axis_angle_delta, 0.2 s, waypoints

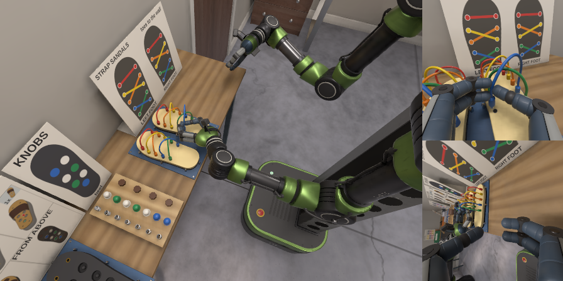R 536 -173 954, 45 69 -57, 10 -67 -74, 27, tips 0 -22 129, 12 22 131, -12 22 130. L 608 110 898, 96 -24 -17, -27 -95 -18, 1, tips 0 8 131, 12 -9 132, -12 -10 131. Base. Camera 359 503 1586, 16 -46 -87, -93 -37 3

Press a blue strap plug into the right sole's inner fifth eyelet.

right position: 0.0 -0.1 0.0; gripper: 2.7; thumb: 0.0 0.0 0.0; index: 0.0 0.0 0.0; middle: 0.0 0.0 0.0
left position: -0.1 -0.3 -0.2; gripper: 0.0; thumb: 0.0 -0.5 -0.3; index: 0.0 0.4 -0.2; middle: 0.0 0.4 -0.2
base: 0.0 0.0 0.0
